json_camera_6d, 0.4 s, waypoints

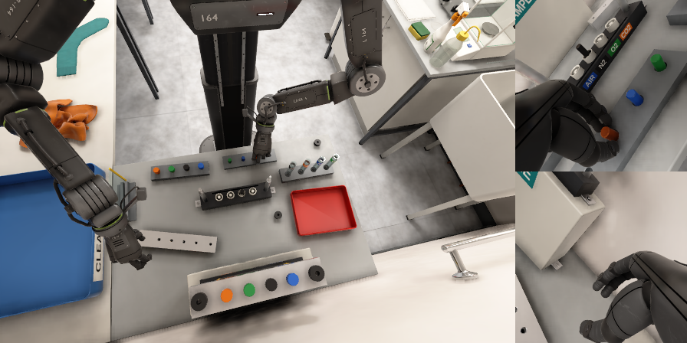R -290 195 586, -7 36 93, 36 88 -32, 36, tips 12 15 104, 20 64 106, 6 64 105, -8 34 55, -18 33 50. L -3 -63 884, -8 39 92, 14 -91 40, 18, tips 13 -24 104, 20 -55 105, 5 -55 105, -8 -34 55, -18 -33 50. Base. Camera 829, 8 -36 -93
{"right": {"position": [-0.290, 0.195, 0.586], "rotation": [0.929, -0.315, 0.195, 0.364, 0.876, -0.316], "gripper": 0.036, "thumb": [0.012, 0.015, 0.104], "index": [0.020, 0.064, 0.106], "middle": [0.006, 0.064, 0.105], "ring": [-0.008, 0.034, 0.055], "little": [-0.018, 0.033, 0.050]}, "left": {"position": [-0.003, -0.063, 0.884], "rotation": [-0.988, -0.155, -0.017, 0.136, -0.907, 0.398], "gripper": 0.018, "thumb": [0.013, -0.024, 0.104], "index": [0.020, -0.055, 0.105], "middle": [0.005, -0.055, 0.105], "ring": [-0.008, -0.034, 0.055], "little": [-0.018, -0.033, 0.050]}, "base": [0.000, 0.000, 0.000]}

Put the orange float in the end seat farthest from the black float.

{"right": {"position": [-0.290, 0.194, 0.586], "rotation": [0.929, -0.315, 0.194, 0.364, 0.876, -0.316], "gripper": 0.036, "thumb": [0.012, 0.015, 0.104], "index": [0.020, 0.064, 0.106], "middle": [0.006, 0.063, 0.105], "ring": [-0.008, 0.034, 0.055], "little": [-0.018, 0.033, 0.049]}, "left": {"position": [-0.003, -0.063, 0.884], "rotation": [-0.988, -0.155, -0.016, 0.136, -0.907, 0.398], "gripper": 0.008, "thumb": [0.013, -0.029, 0.104], "index": [0.020, -0.050, 0.105], "middle": [0.005, -0.050, 0.105], "ring": [-0.009, -0.034, 0.055], "little": [-0.018, -0.033, 0.049]}, "base": [0.000, 0.000, 0.000]}
